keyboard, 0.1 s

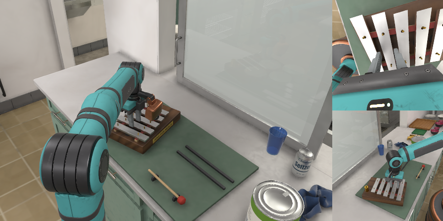R -120 768 976, 1 100 1, 56 -1 83, 35. Camera 865, 1 59 81, 100 -1 0

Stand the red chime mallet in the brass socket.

> d9 r9 s19 e1 j1
